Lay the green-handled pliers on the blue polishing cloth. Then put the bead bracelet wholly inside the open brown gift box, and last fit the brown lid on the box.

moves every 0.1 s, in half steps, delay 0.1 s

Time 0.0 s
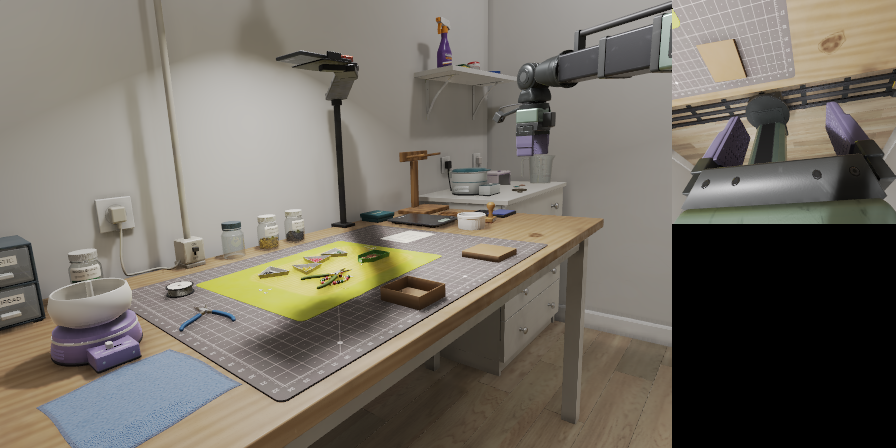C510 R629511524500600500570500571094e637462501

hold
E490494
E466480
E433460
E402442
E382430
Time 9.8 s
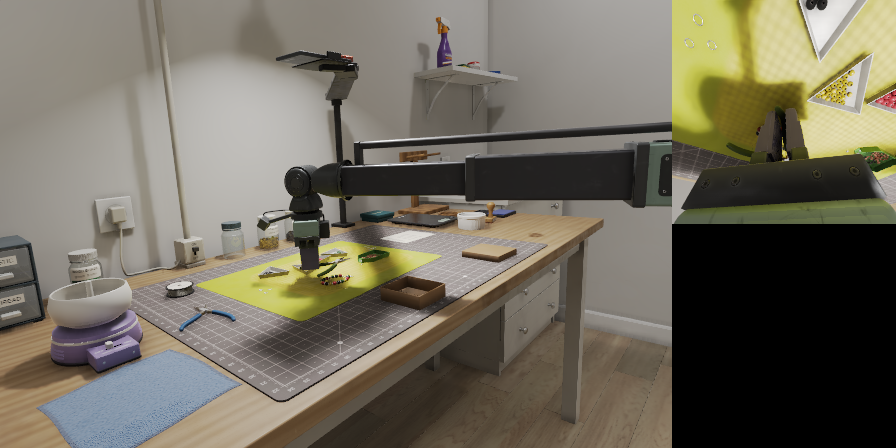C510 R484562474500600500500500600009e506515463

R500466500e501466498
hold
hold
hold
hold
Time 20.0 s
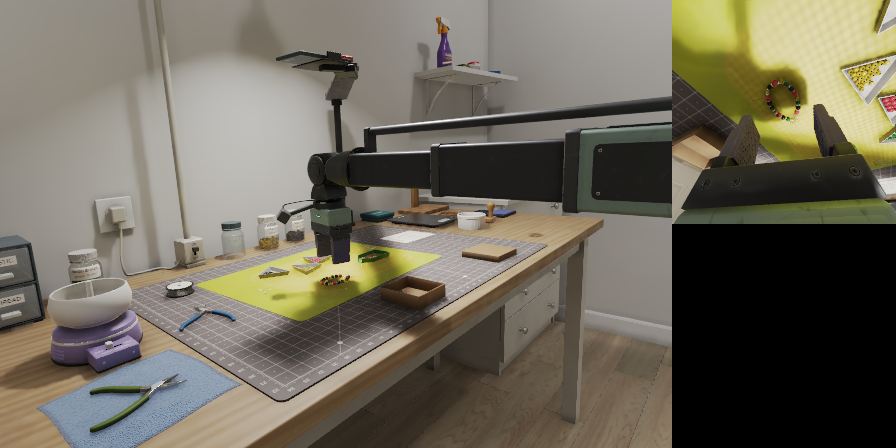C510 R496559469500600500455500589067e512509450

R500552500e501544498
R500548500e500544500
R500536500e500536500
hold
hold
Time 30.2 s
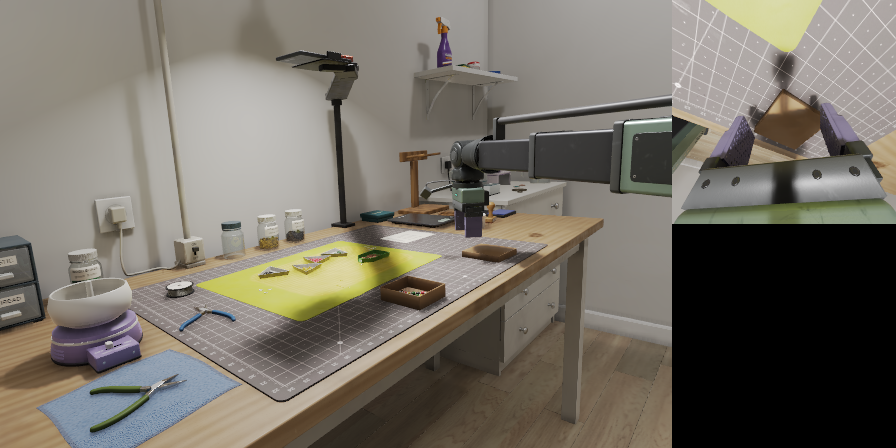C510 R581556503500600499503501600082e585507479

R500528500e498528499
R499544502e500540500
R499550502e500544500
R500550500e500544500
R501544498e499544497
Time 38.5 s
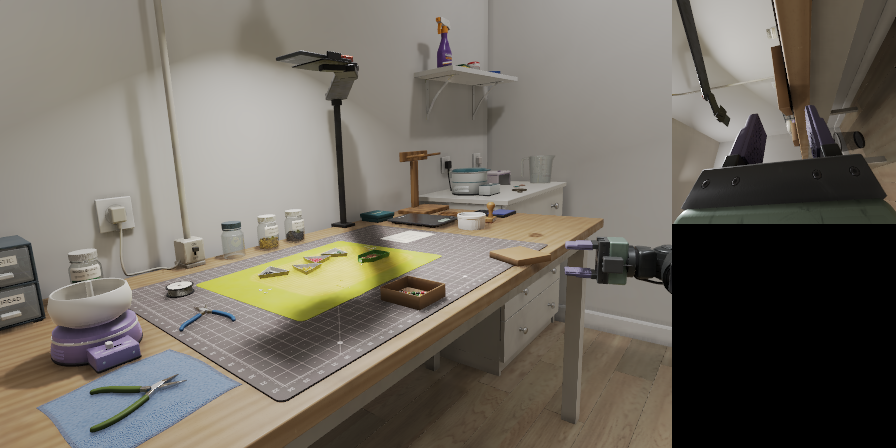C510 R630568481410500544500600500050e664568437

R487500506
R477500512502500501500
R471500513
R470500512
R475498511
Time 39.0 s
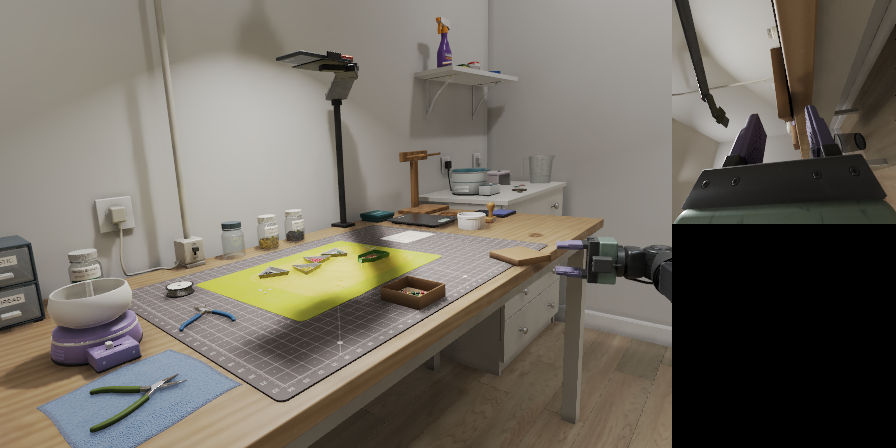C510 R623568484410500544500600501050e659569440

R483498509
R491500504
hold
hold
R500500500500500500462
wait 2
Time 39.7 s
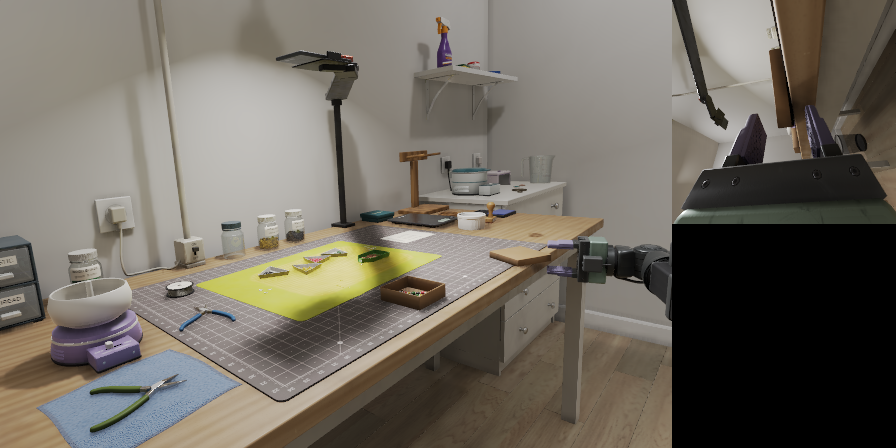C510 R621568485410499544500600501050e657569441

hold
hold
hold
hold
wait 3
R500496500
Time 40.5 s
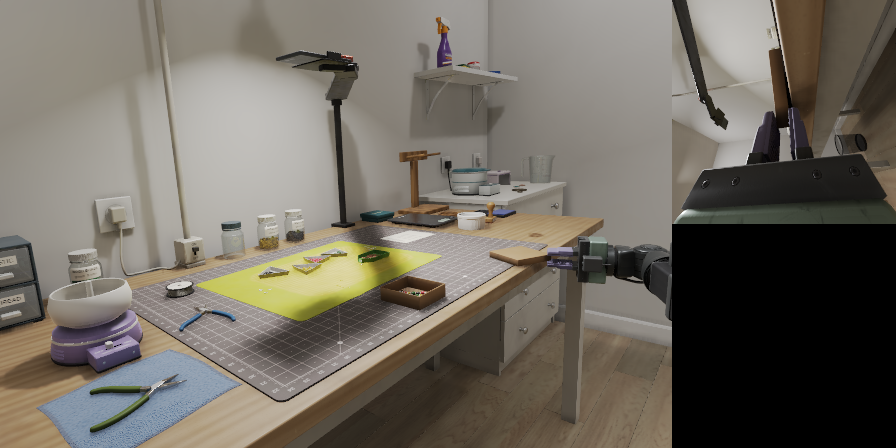C510 R621568485410499544500600501015e657569441

R500482500e500482500
R500466500e500466500
R500454500e500458500
R500446500e500456500
R500444500e500456500
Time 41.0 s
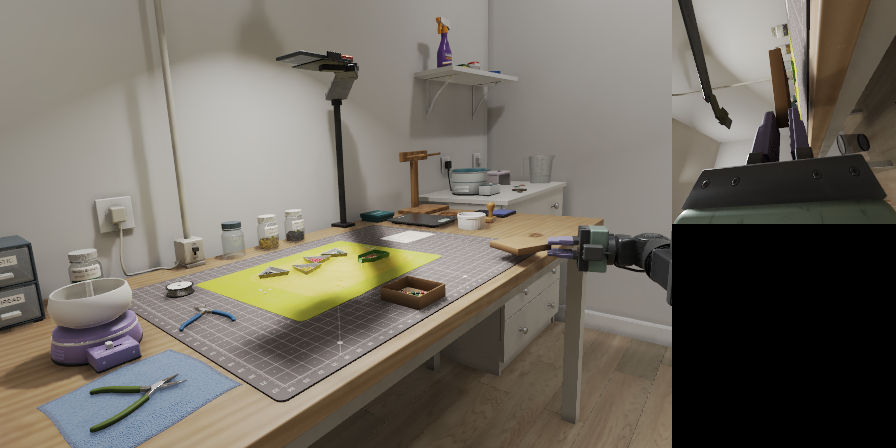C510 R621559485410498544499600501015e657560441

R500450500e500458500
R500454500e500458500
R500464500e500458500
R500480500e500474500
hold
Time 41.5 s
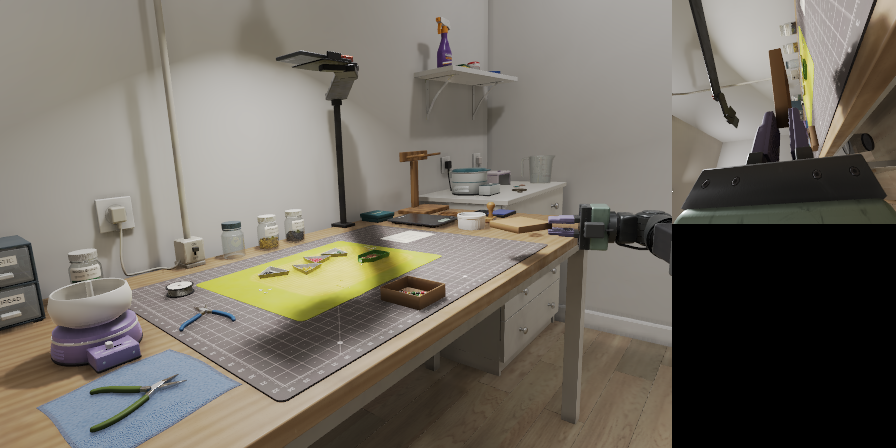C510 R621549485410500544500600501015e657549441

hold
hold
hold
R484502488498498499500
R461502475499494497500
R439504462499490497500
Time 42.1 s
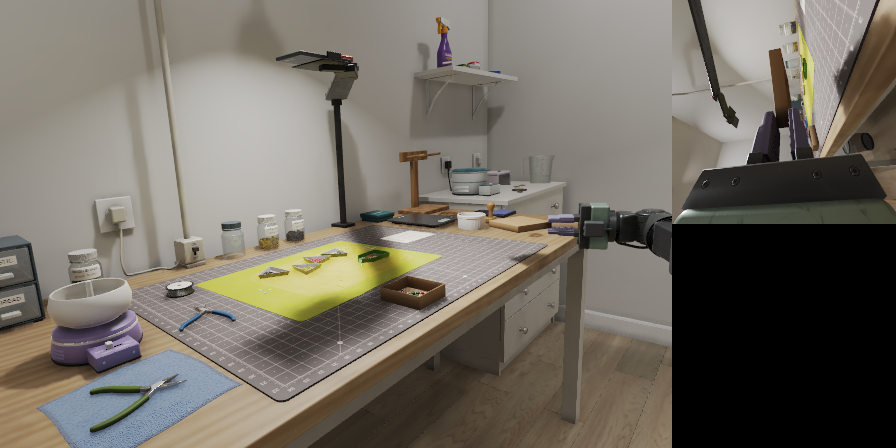C510 R620549484410500543500600500015e656549440

R425506451499486497500
R417506444499484495500
R417508444499484495500
R419508445499486497500
R419508445499486497500
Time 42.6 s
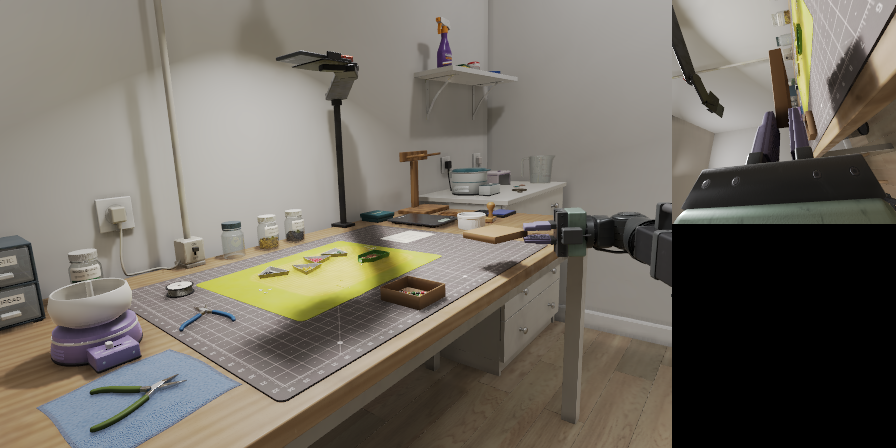C510 R599550471405504532504600499015e640549432

R417508444499484495500
R419506445499484495500
R418506447499484497500
R418508447499484497500
R419508445499484495500
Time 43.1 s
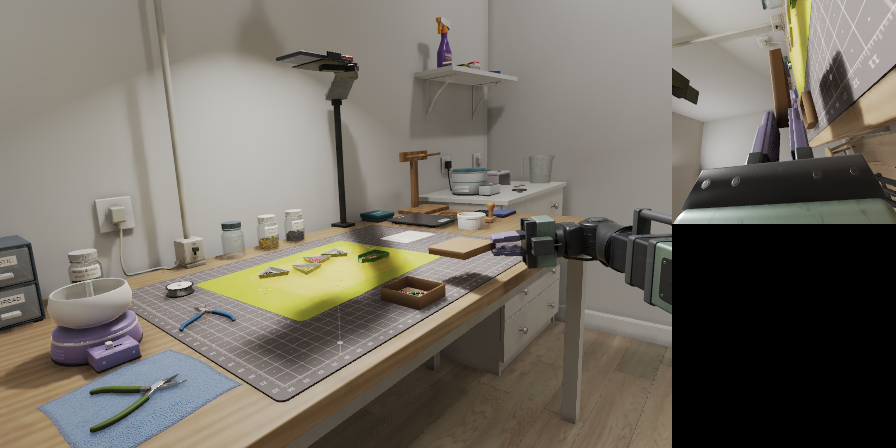C510 R574553455402507517507600499015e619549421

R419506445499486495500
R419506445499486497500
R422508447499484497500
R437506458499488497500
R456504469499492497500
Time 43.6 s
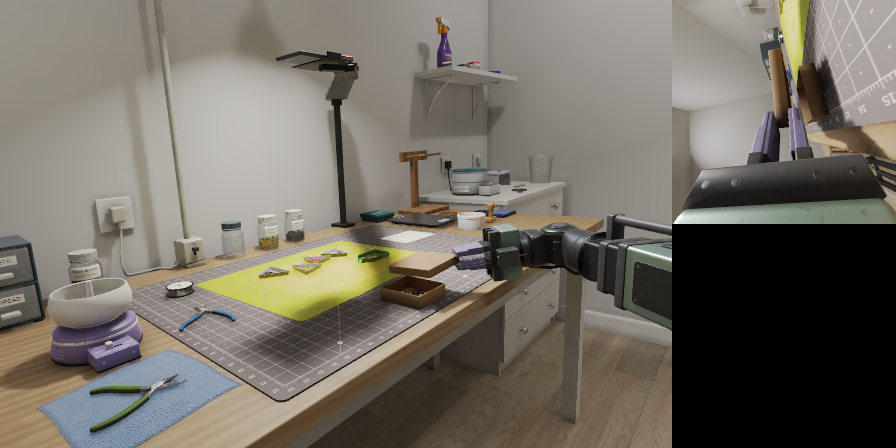C510 R553554441401511504511599500015e605549415

R477502484
R493500496
hold
hold
hold
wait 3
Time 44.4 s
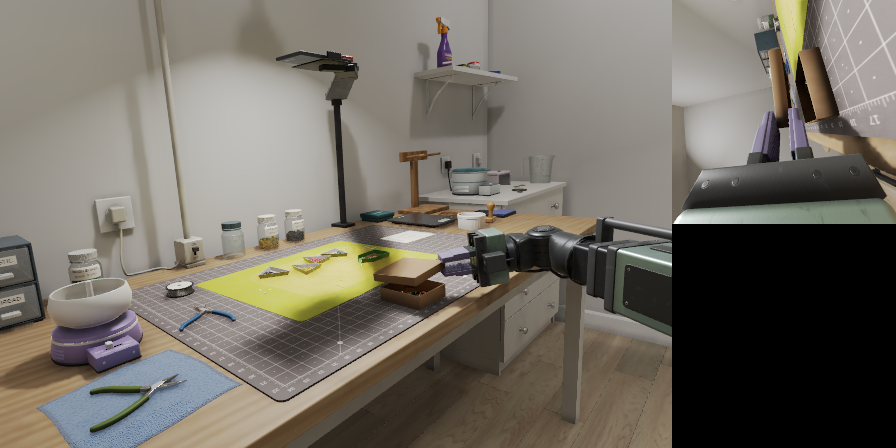C510 R547555437401512501512599500015e601549413

R497506501500498496500
R495512501500498493500
R495514501501498491500
R497514501501498491500
R500512500500500493500
R501508498500500496500
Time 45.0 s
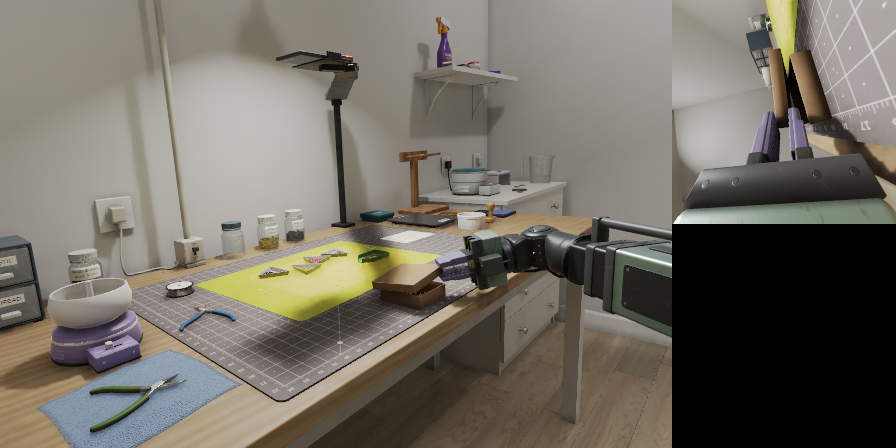C510 R546558438402518499518598500015e599549414

R505504496
R509500493
R509500493
R506500497
R506500501
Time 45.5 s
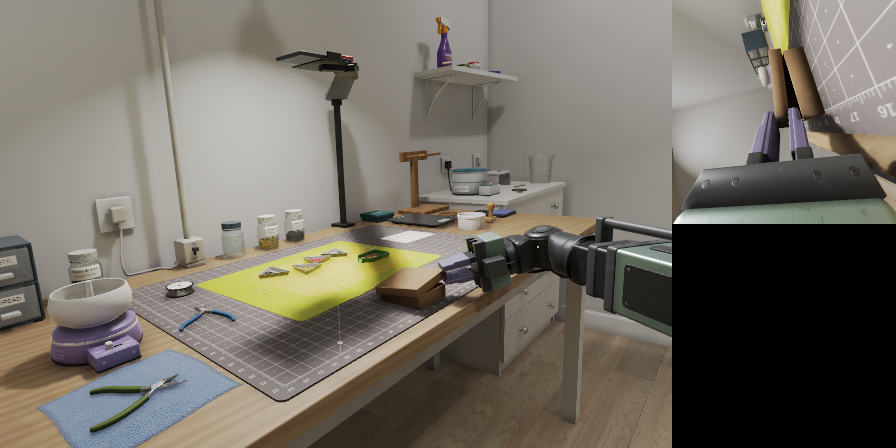C510 R548559436402520499520598500015e601549412

R507500504
R506500506
R506500506
hold
R503500502
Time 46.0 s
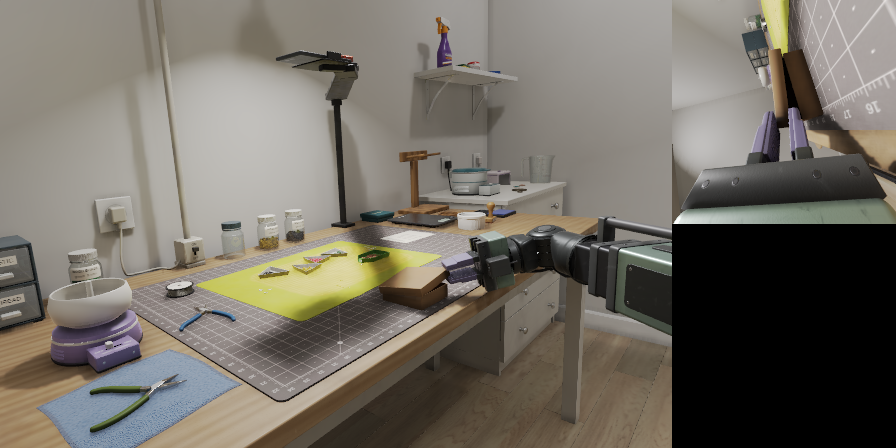C510 R550559437402520499520598500015e602549413

hold
R500500500500500500540
R500500500500500500540
R500500500500500500540
R500500500500500500540
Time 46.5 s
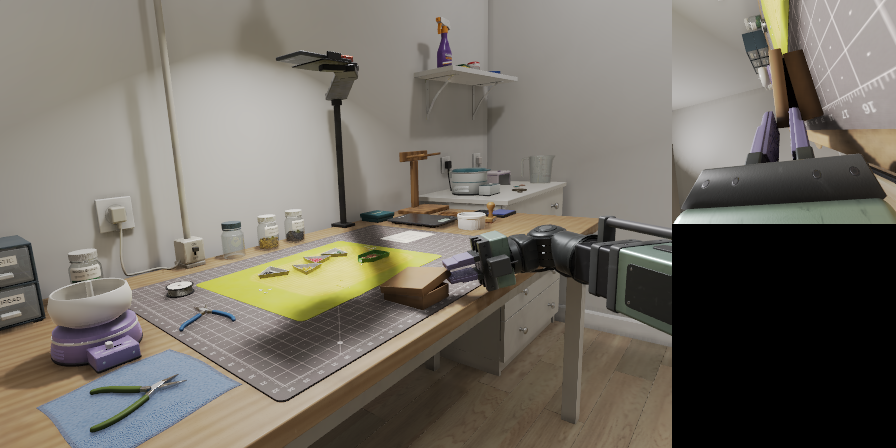C510 R550559438402520499520598500023e602549414

R500500500500500500528
hold
hold
hold
hold
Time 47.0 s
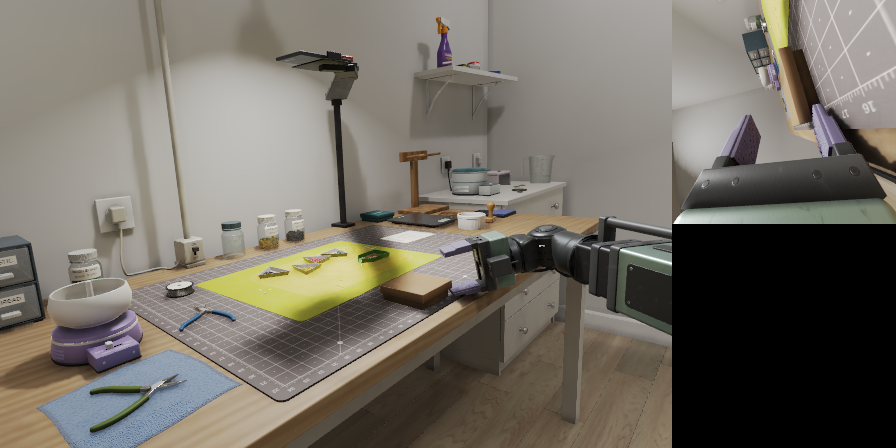C510 R550559437402520499520598500066e602549413

R504500500
R510500499
R516500500
R518500501
hold
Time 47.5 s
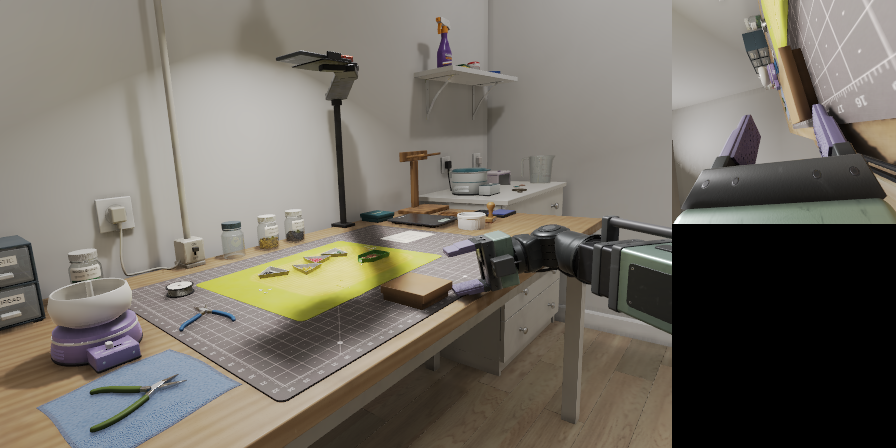C510 R553559438402520499520598500066e605549413

R503500499
hold
hold
hold
R500492500e500490500
R500476500e500474500
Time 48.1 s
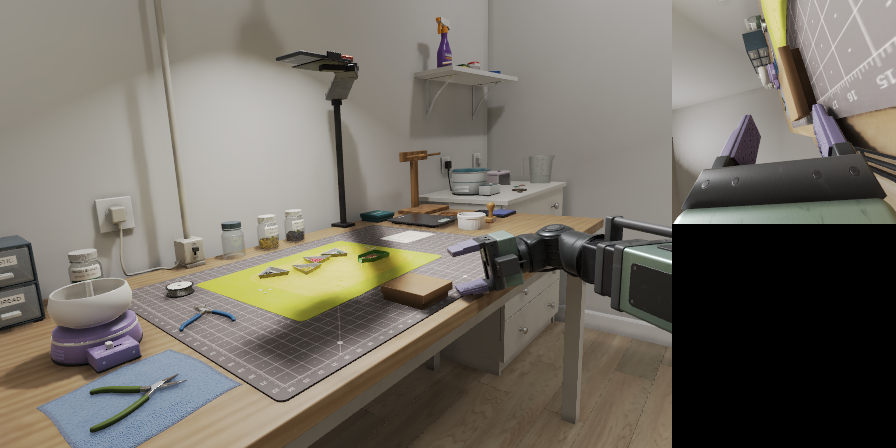C510 R554559437402520499520598500066e605549413

R500460500e500462500
R500450500e500456500
R500446500e500456500
R500446500499500497500e500456500
R500450500e500458500
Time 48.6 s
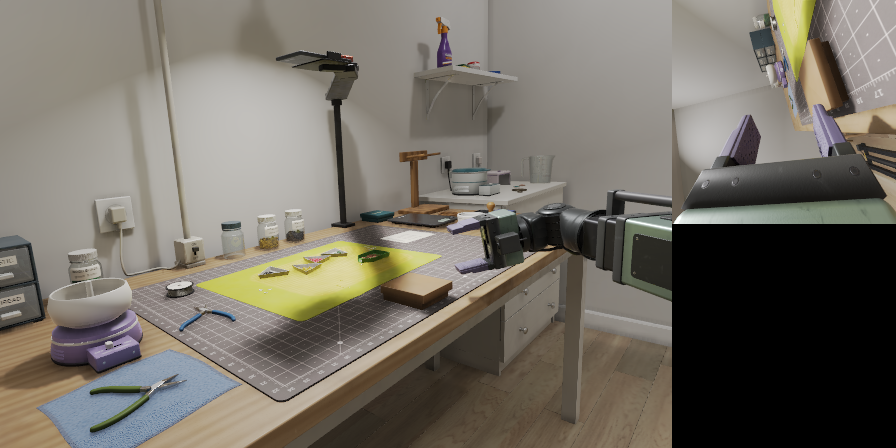C510 R554546437402518499518598500066e605537413

R500450500e500458500
R500454500e500458500
R500464500e498458499
hold
R500496500
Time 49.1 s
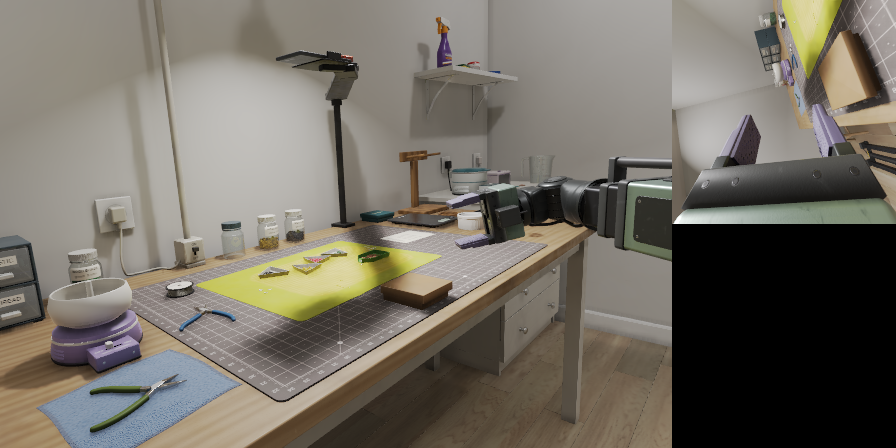C510 R554536437402520499520598500066e605526413

hold
hold
hold
R484510500501500494500
R468520499501500487500
R452532499501500479500
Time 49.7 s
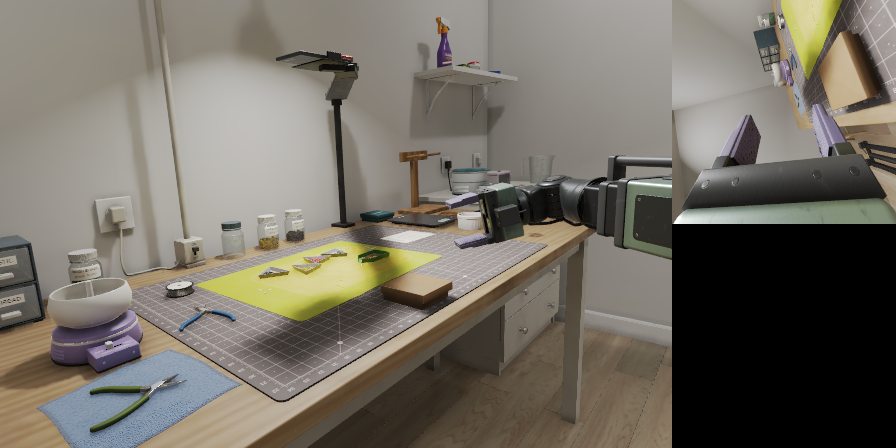C510 R552537437402522499522598500066e604526413

R440540499501502475500
R434544498500502472500
R436542499500500472500
R447534499500500477500
R463524499500500484500
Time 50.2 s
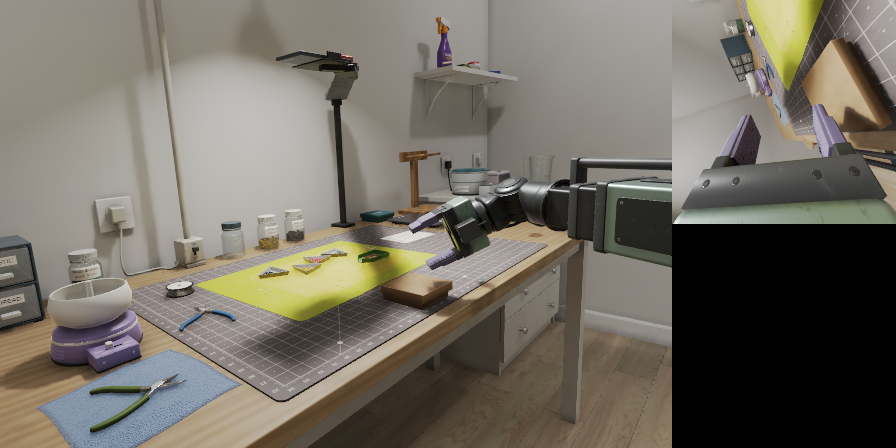C510 R536547437410543500543590500066e588526414

R482514499501500491500
hold
R500500500
hold
R500502500
R500508500e500508500
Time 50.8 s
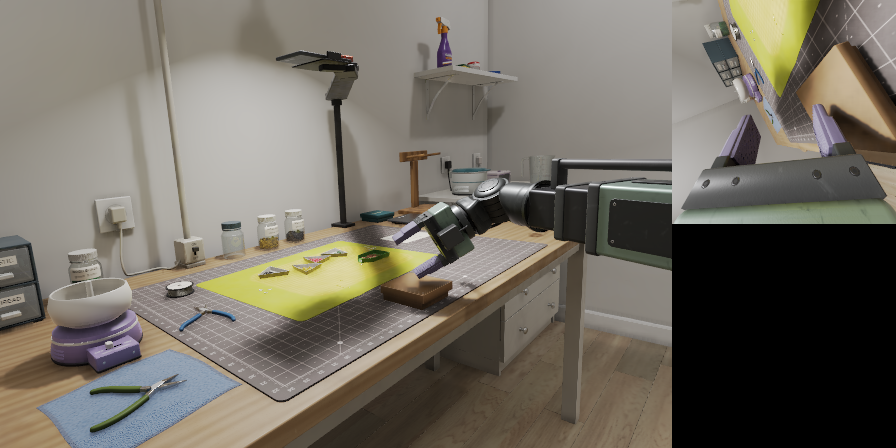C510 R531551437413550500550587500066e582526414

R500520500e500520500
R500524500e500524500
R500516500e500516500
hold
hold
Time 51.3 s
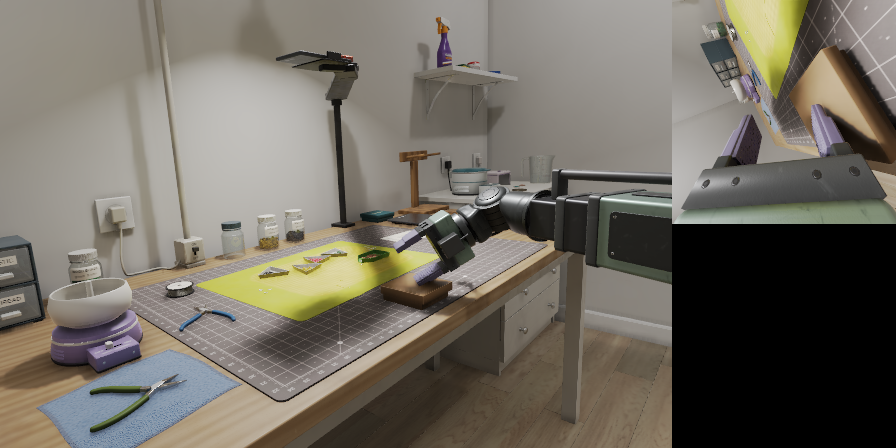C510 R531554437413549500549587500063e583530414

hold
R497498501
R499486502e498482499
R500468500e498468499
R500452500e501458498
R500444500e503456499
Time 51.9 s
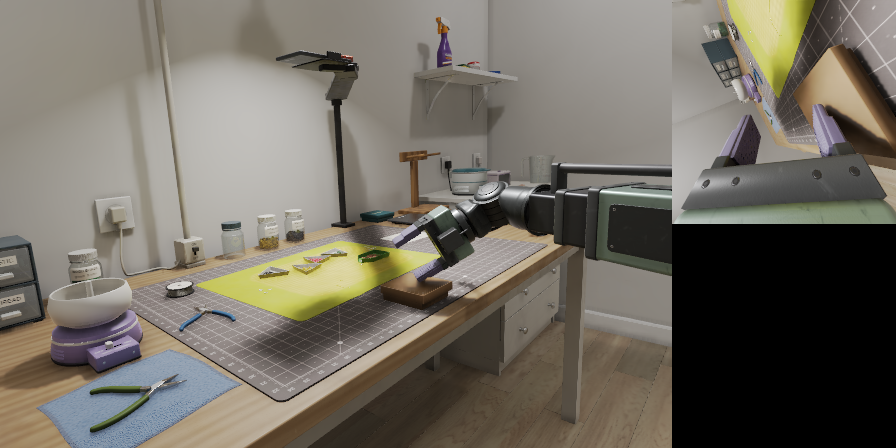C510 R531551437413550500550587500066e582527414

R500446500e503456499
R500450500e501456498
R500452500e501456498
R500460500e498458499
R500478500e497472498
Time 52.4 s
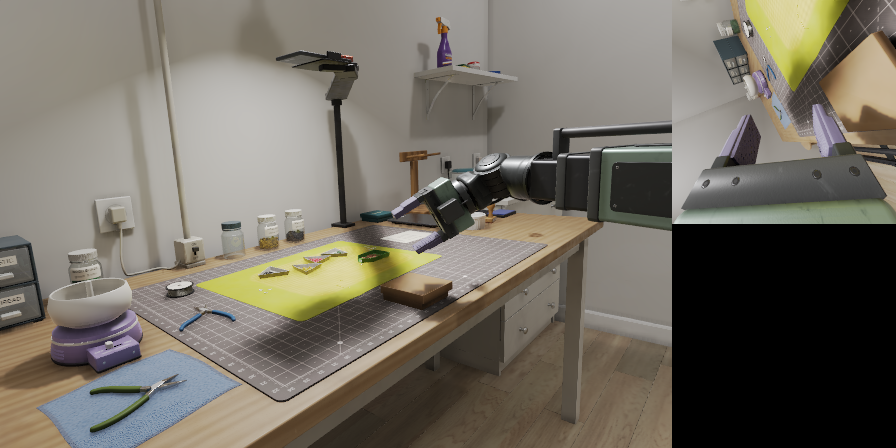C510 R531538437413549500549587500066e583514414

hold
hold
hold
hold
hold
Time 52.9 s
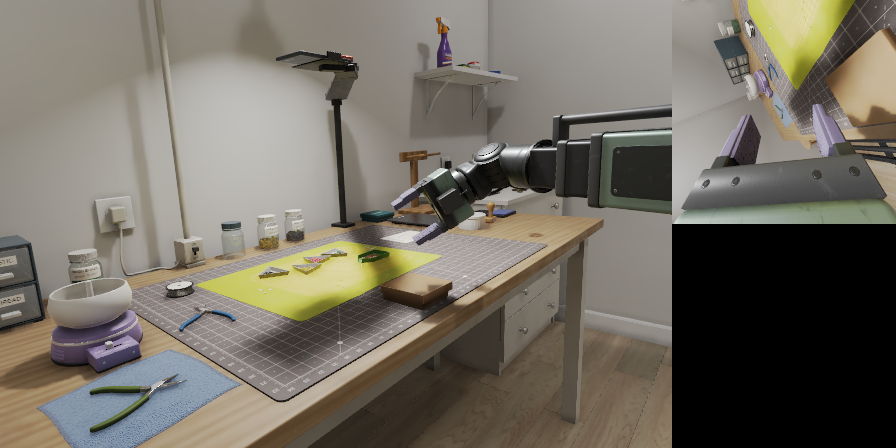C510 R531535437413550500550587500066e582510414

hold
hold
hold
hold
hold
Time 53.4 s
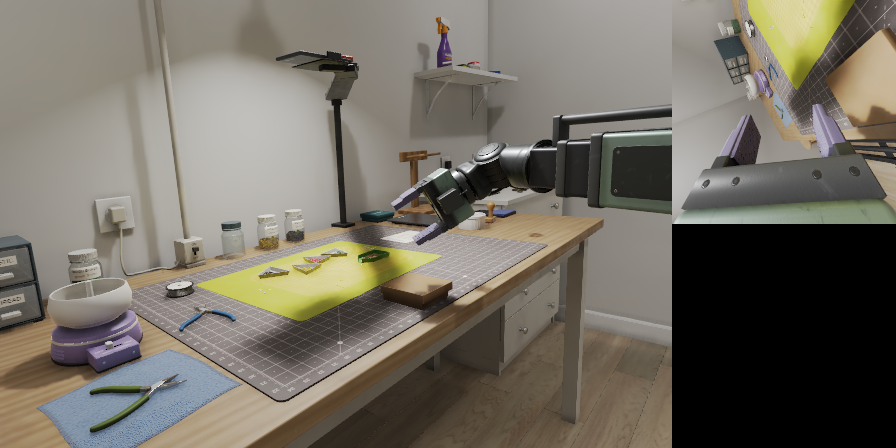C510 R531535437413550500550587500066e582510414

done
